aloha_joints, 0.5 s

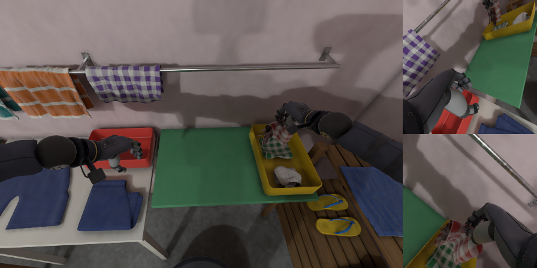R joints 40 62 -53 104 35 -37 41, 607 -299 1026, 33 7 -94, 92 19 34, 0, tips 15 43 122, 21 58 125, 4 57 125, -12 53 122, -27 54 110. L joints 97 74 -124 128 47 -30 38, 438 228 1013, 7 -5 -100, -80 60 -9, 44, tips 15 -17 124, 21 -76 125, 4 -76 125, -13 -76 121, -28 -78 109. Torso joints 820. Base. Head 0 50. Camera 127 0 1527, 64 0 -77, 0 -100 0
[1.688, 1.297, -2.161, 2.231, 0.827, -0.523, 0.662, 0.45, 0.015, -0.017, 0.124, 0.021, -0.076, 0.125, 0.004, -0.076, 0.125, -0.013, -0.076, 0.121, -0.028, -0.078, 0.109, 0.700, 1.090, -0.923, 1.816, 0.605, -0.641, 0.715, 0.00, 0.015, 0.043, 0.122, 0.021, 0.058, 0.125, 0.004, 0.057, 0.125, -0.012, 0.053, 0.122, -0.027, 0.054, 0.110, 0.820, 0.000, 0.000, 0.000, 0.000, 0.874]

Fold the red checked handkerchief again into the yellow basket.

[1.688, 1.296, -2.161, 2.230, 0.828, -0.523, 0.662, 0.46, 0.015, -0.018, 0.124, 0.021, -0.076, 0.125, 0.004, -0.076, 0.125, -0.012, -0.076, 0.121, -0.028, -0.078, 0.109, 0.627, 0.966, -0.838, 1.620, 0.374, -0.546, 0.830, 0.00, 0.017, 0.055, 0.117, 0.020, 0.047, 0.121, 0.005, 0.051, 0.123, -0.012, 0.052, 0.122, -0.027, 0.054, 0.110, 0.820, 0.000, 0.000, 0.000, 0.002, 0.874]
